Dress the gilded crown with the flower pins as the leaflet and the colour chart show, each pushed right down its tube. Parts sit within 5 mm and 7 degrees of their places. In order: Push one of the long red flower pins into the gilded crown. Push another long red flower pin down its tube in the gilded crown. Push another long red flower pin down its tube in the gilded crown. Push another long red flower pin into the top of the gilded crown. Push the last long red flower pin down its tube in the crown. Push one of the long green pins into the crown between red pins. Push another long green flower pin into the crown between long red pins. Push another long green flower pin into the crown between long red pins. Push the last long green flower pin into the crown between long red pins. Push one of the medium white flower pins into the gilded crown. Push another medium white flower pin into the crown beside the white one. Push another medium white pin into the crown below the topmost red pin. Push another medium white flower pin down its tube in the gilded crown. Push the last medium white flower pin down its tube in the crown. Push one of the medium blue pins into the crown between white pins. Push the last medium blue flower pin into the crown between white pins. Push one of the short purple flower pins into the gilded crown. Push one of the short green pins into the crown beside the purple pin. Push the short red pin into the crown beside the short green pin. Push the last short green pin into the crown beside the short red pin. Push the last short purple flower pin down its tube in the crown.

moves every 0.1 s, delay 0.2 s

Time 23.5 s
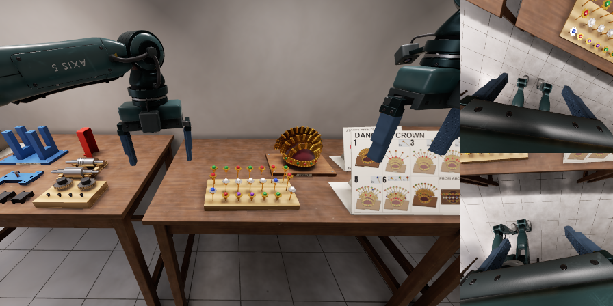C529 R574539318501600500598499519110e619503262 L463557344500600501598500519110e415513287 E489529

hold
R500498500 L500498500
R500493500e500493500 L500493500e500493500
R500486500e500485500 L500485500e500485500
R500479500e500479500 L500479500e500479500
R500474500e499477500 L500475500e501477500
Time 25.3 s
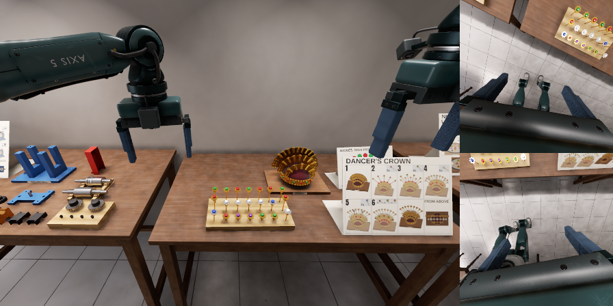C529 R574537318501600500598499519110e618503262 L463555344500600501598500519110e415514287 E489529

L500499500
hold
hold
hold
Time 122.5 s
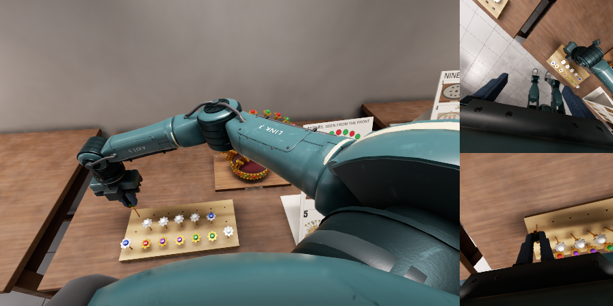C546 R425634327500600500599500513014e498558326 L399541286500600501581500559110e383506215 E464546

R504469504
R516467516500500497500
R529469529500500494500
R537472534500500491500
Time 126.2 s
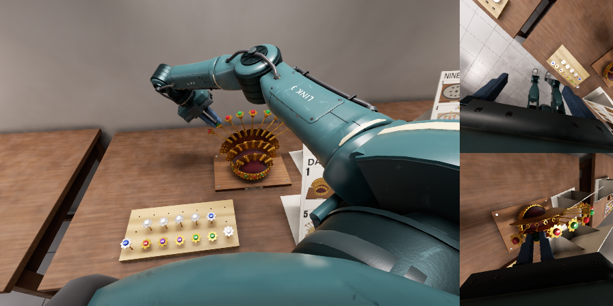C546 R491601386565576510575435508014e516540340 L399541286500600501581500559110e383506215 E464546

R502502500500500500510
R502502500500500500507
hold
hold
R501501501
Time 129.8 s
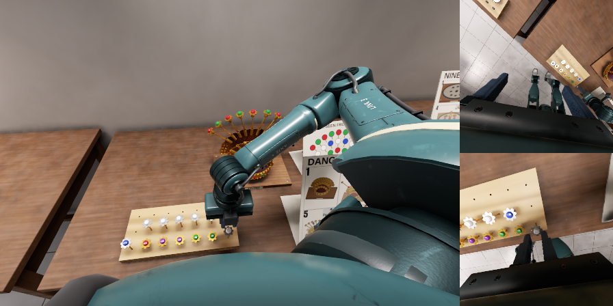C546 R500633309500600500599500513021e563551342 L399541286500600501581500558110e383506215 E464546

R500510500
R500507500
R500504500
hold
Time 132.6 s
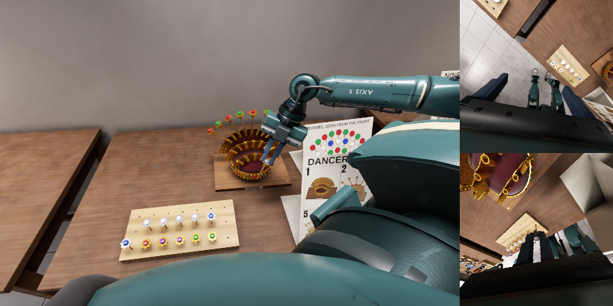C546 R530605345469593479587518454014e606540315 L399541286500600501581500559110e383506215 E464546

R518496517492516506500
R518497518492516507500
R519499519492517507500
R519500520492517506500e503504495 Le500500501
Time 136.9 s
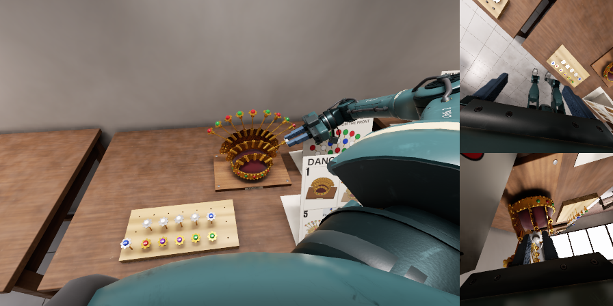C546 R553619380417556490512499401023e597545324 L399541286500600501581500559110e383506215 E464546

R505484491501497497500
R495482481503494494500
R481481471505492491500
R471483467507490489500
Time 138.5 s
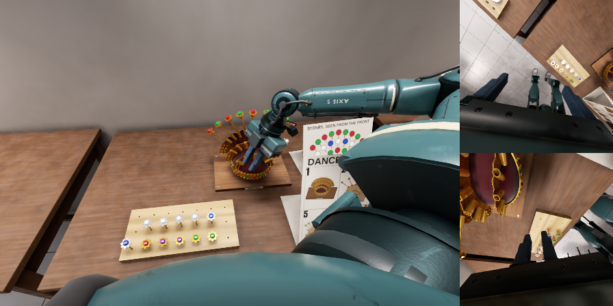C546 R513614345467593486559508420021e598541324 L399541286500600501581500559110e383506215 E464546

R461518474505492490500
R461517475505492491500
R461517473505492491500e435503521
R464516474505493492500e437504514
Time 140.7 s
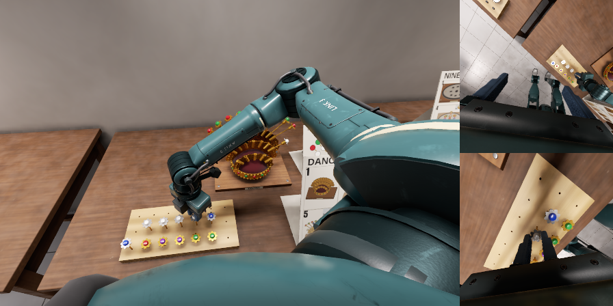C546 R474639320500600500580500439021e538551344 L399541286500600501581500559110e383506215 E464546

hold
hold
hold
R500501501500500500479
hold
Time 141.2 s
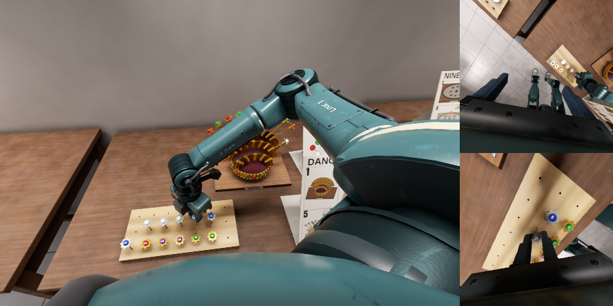C546 R475640320500600500580500439021e538552344 L399541286500600501581500559110e383506215 E464546

hold
hold
R500498500
R500493500
R500483500
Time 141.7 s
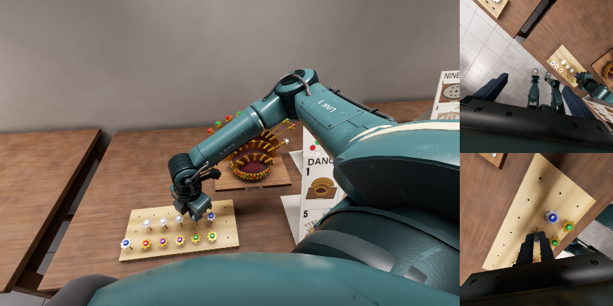C546 R475640320500600500580500440014e538552344 L399541286500600501581500559110e383506215 E464546

R500473500
R506466506
R516463517500500503500e533474503
R527466526499500505500
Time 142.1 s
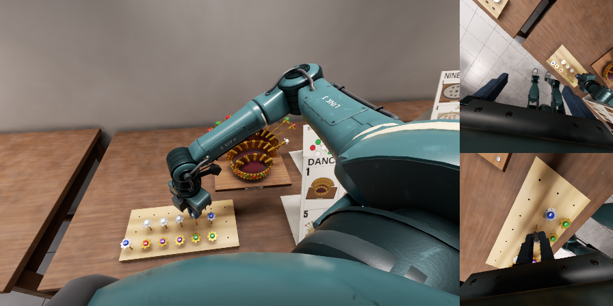C546 R475634320500600500580500439014e539549344 L399541286500600501581500559110e383506215 E464546

R533471530499500507500
R536474530499500508500
R538476529499500509500
R539476527499501510500
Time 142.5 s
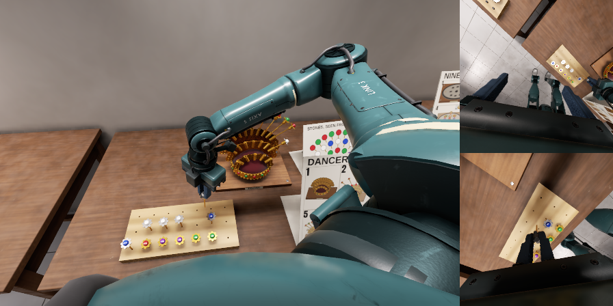C546 R485619329493600499579505439014e558540344 L399541286500600501581500558110e383506215 E464546

R540476525499501511500
R541476524499501511500
R542476524499501512500
R542479525499500512500
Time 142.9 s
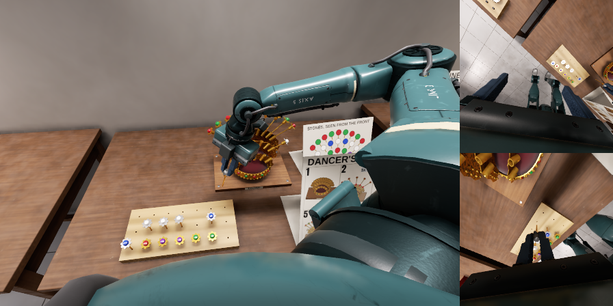C546 R502609341478598497577516439014e586538333 L399541286500600501581500558110e383506215 E464546

R543484527499500512500
R542489530499501511500
R542493533500501510500
R541497536500500508500
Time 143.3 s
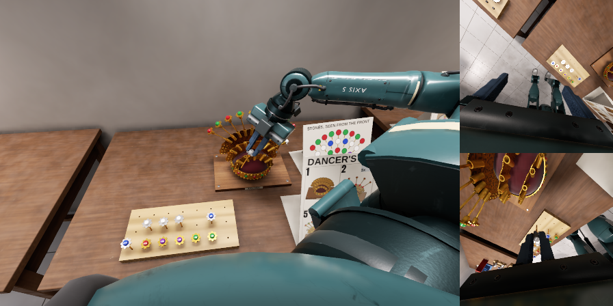C546 R520600351461592495573528438014e606540316 L399541286500600501581500559110e383506215 E464546

R539501539500500507500e501503497
R536504539500500505500e496502505
R532506537500500504500e492500510
R525507530500500503500
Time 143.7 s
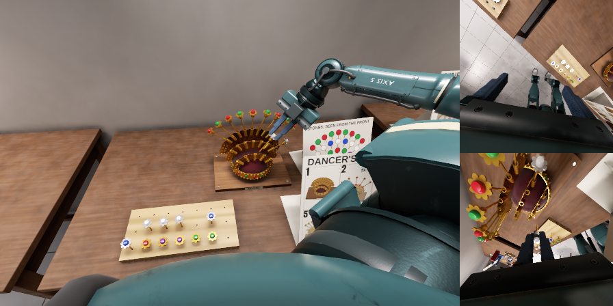C546 R537598366449586494568536437014e610540309 L399541286500600501581500559110e383506215 E464546

R517507523
R510506514500500501500
R504504507
hold
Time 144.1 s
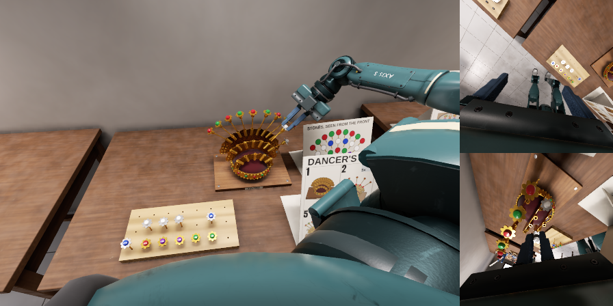C546 R548601379445583494566539436014e607540314 L399541286500600501581500558110e383506215 E464546

hold
R500500500
hold
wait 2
R499504500501501499500
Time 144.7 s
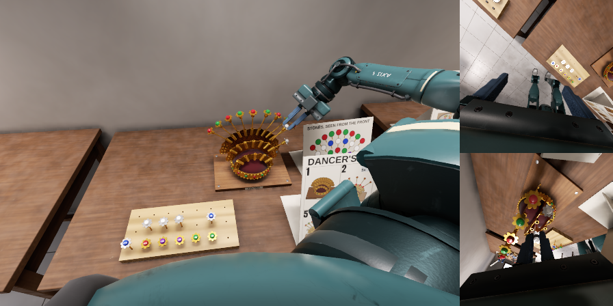C546 R549602381444583494566540436014e606540315 L399541286500600501581500559110e383506215 E464546

R497508500
R496509499
R495508499
R495510499500500502500
R495512500500500503500
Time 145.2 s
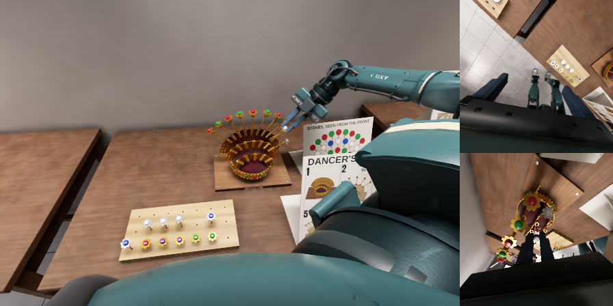C546 R548604381445583495566540436014e606540315 L399541286500600501581500559110e383506215 E464546

R495513500500500504500
R495512500499500504500
R496509500
R497505500500500501500
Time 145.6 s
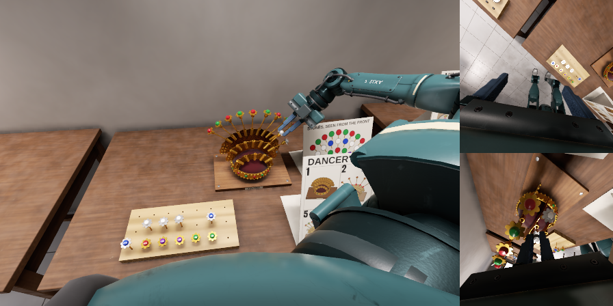C546 R546609380442581494565542436014e605540317 L399541286500600501581500559110e383506215 E464546

hold
hold
R499502499500500500510
R499502499500500500507
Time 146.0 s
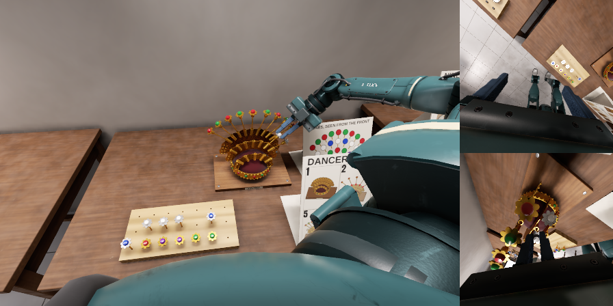C546 R545611380440579494563544436014e604541318 L399541286500600501581500558110e383506215 E464546

hold
hold
R499501500
R502497501
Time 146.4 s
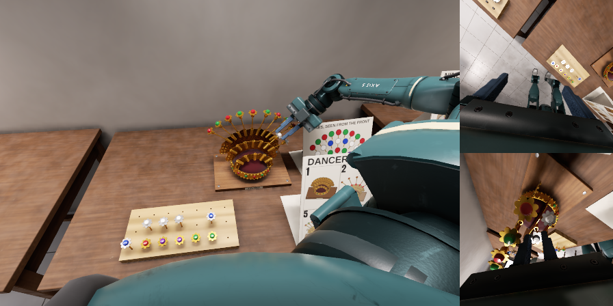C546 R545611380439579494563544436021e604541318 L399541286500600501581500559110e383506215 E464546

R504493500
R500488493500499499500
R492487484501498498500
R479490474502497497500
R469494467502495497500
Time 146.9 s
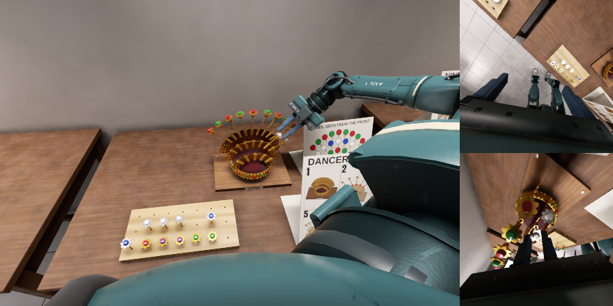C546 R546609379440580494564543436021e605540316 L399541286500600501581500559110e383506215 E464546

R463497463502493496500
R461500464503492494500
R462503465503491493500
R461505465504489492500
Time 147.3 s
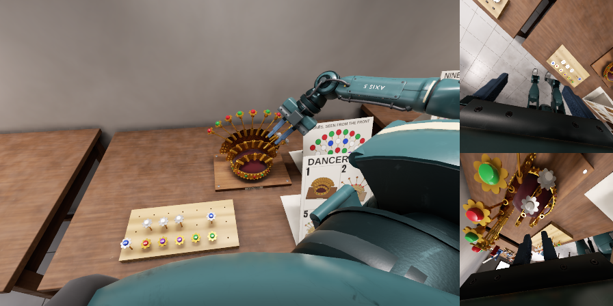C546 R534606366445583492570542443021e608540312 L399541286500600501581500559110e383506215 E464546

R461508468504488491500
R463511472505487491500e475497528 Le500500501
R466513477505486490500
R469513482505486490500
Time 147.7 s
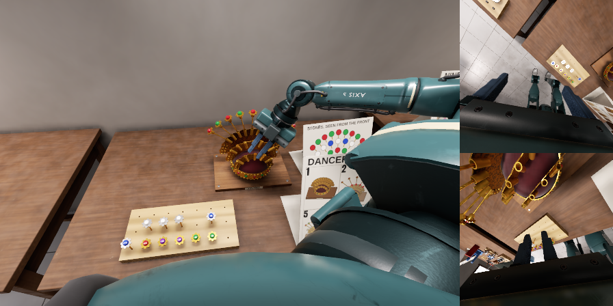C546 R518608352457590490583535456021e603540318 L399541286500600501581500559110e383506215 E464546

R469517481505486490500
R468519482505486490500
R466519482505486490500
R463519480505487490500
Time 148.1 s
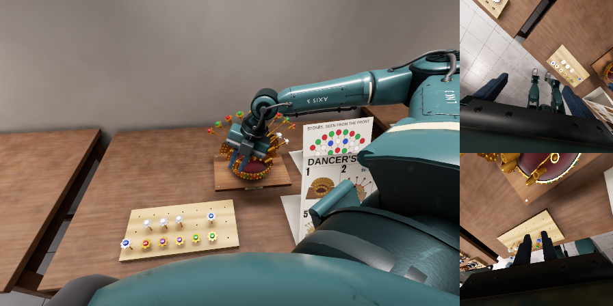C546 R504614344472596491594525477021e588539332 L399541286500600501581500559110e383506215 E464546

R461518477505488491500e438500522
R460517475504489492500
R460515475504491494500
R460514473503492495500
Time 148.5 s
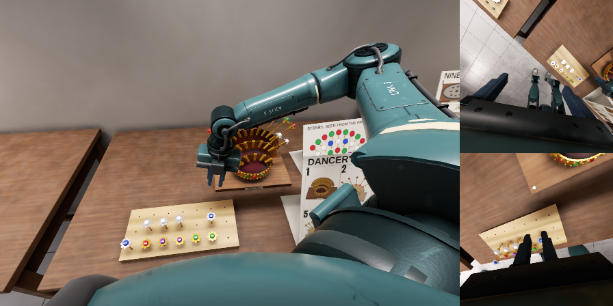C546 R488622335488599494599511498021e564539343 L399541286500600501581500559110e383506215 E464546

R462512474503494496500
R467511476502495496500
R475509482501497498500
R483507487501498499500
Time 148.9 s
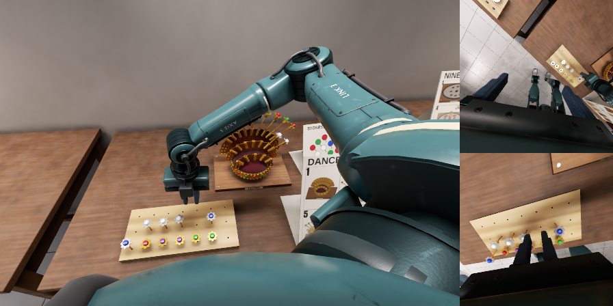C546 R471628324498600499599503510021e538542345 L399541286500600501581500558110e383506215 E464546

R491504493
R496502497
hold
R500501500
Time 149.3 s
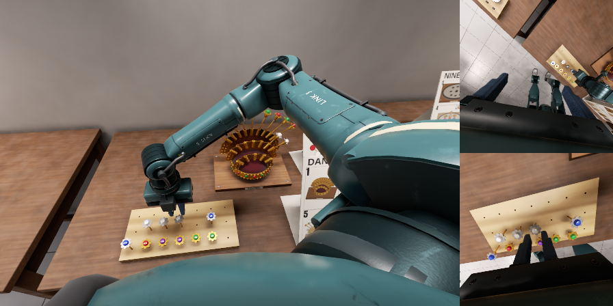C546 R463631318500600500599500513021e527545343 L399541286500600501581500559110e383506215 E464546

hold
hold
hold
R500509500
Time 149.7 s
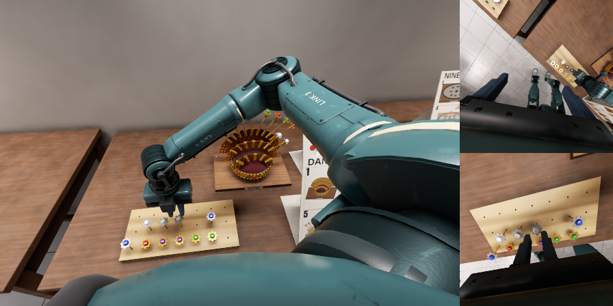C546 R462632318500600500599500513021e527546343 L399541286500600501581500558110e383506215 E464546

R500518500
R500519500
R500514500
R500510500
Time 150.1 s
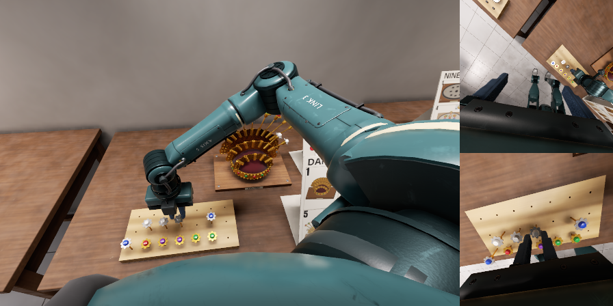C546 R463637318500600500599500513021e526548342 L399541286500600501581500559110e383506215 E464546

R500508500
Re496499499
hold
hold
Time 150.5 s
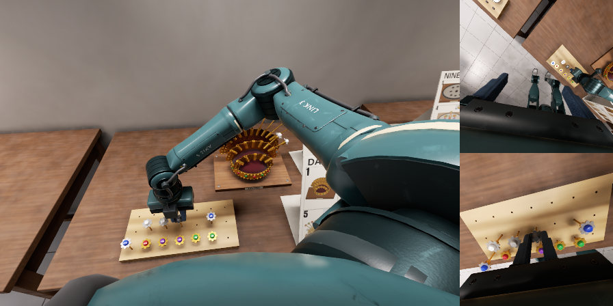C546 R462640318500600500599500513021e525551342 L399541286500600501581500559110e383506215 E464546

hold
R500501500499500500479
hold
R500501500500500500500
hold
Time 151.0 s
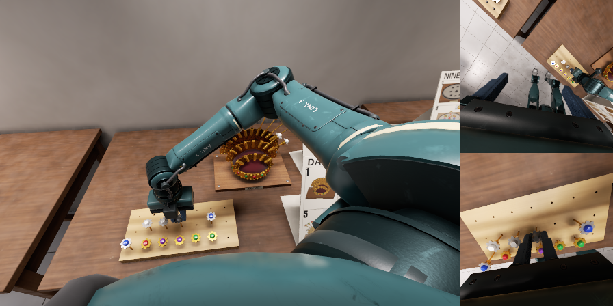C546 R462640318500600500599500514021e524550342 L399541286500600501581500559110e383506215 E464546

hold
hold
hold
hold
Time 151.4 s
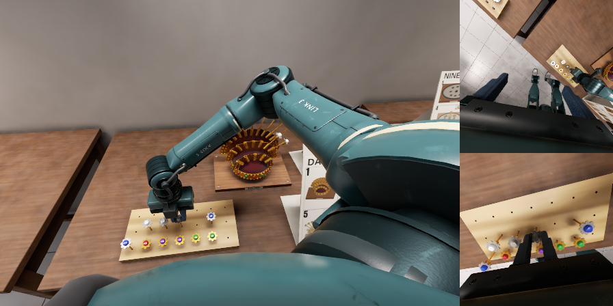C546 R462640318500600500599500514020e524550342 L399541286500600501581500559110e383506215 E464546

hold
R500496500
R500489500
R500478501
R502470503
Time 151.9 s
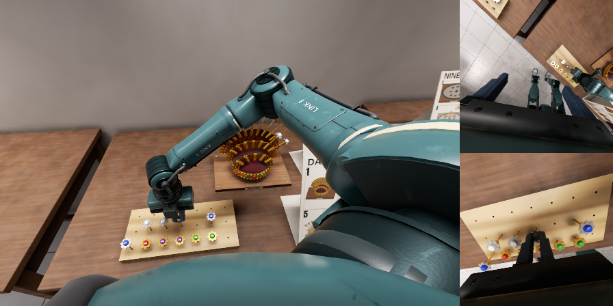C546 R463640318500600500599500514014e525549342 L399541286500600501581500559110e383506215 E464546

R513469514
R524470525
R531472531
R533473532
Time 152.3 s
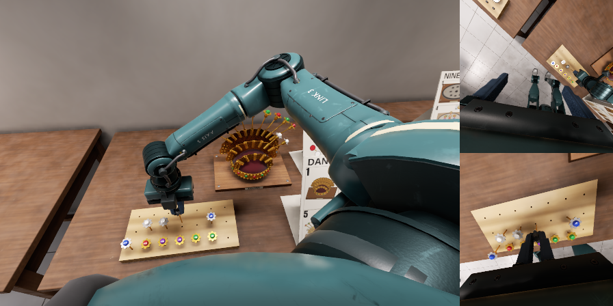C546 R465629321500600500599500514014e530543344 L399541286500600501581500558110e383506215 E464546

R533474531
R533473531500500500500e543484497
R532473531e540484494
R533474531501501500500
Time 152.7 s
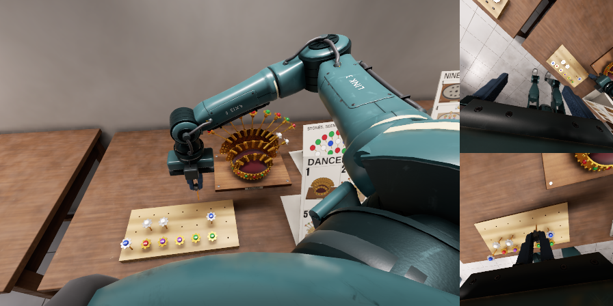C546 R479617334500600500599500513014e549536345 L399541286500600501581500558110e383506215 E464546

R533476532
R534477534
R535480535
R536483536e529498489
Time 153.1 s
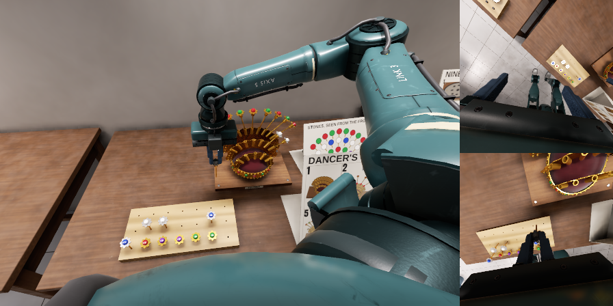C546 R493604347499600500599501512014e566530342 L399540286500600501581500558110e383505215 E464546

R535485537500501500500e523497490
R535487537501501500500
R533490535
R529491532
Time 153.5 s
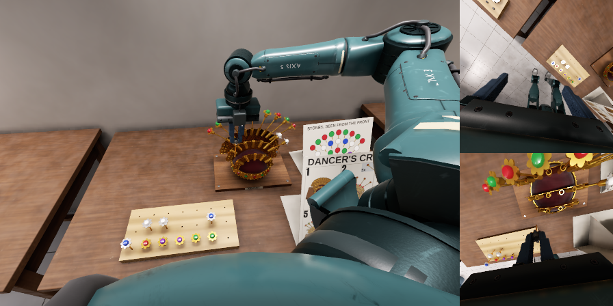C546 R508598362499600499599501512014e578530337 L399541286500600501581500559110e383506215 E464546

R522494524
R516497517
R509500509
R504501504
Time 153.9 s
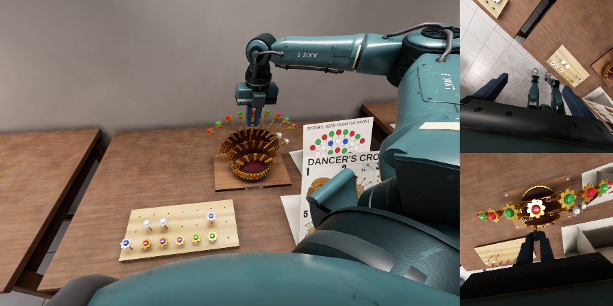C546 R520594375500600500599500511014e583531334 L399541286500600501581500559110e383506215 E464546

hold
hold
hold
hold
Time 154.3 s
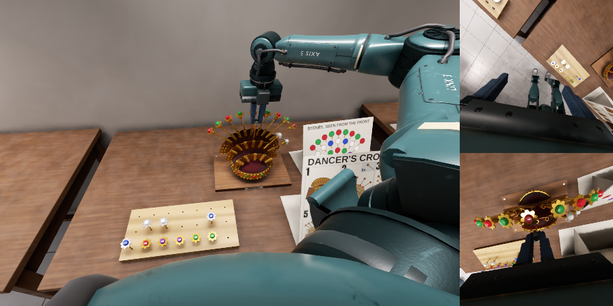C546 R523594378500600500599500511014e584531334 L399541286500600501581500559110e383506215 E464546

hold
R500503501501500499500
R500506503502500498500
R501508502
R501509501
R500511500
R500512500
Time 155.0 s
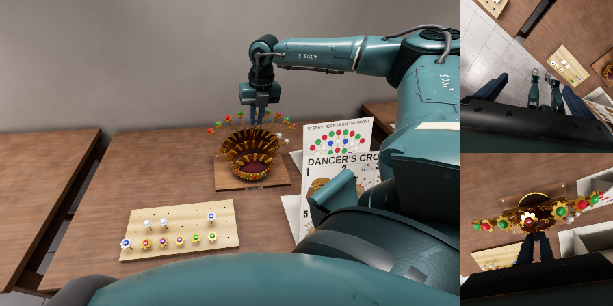C546 R523596378502600502599498511014e583532334 L399541286500600501581500558110e383506215 E464546

R500513500
R500513500
R500510500
R500506500
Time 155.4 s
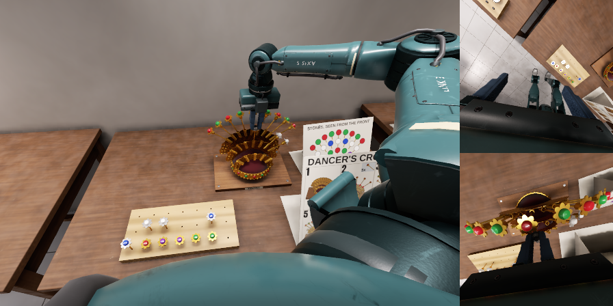C546 R523601378502600502599498511014e583533335 L399541286500600501581500558110e383506215 E464546

hold
hold
hold
R500503500500500500510
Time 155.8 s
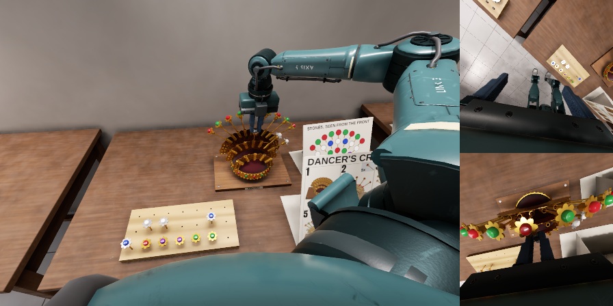C546 R523603379502600502599498511014e583534335 L399541286500600501581500559110e383506215 E464546

R500503500500500500507
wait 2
R501500500
R501495500
R496490496
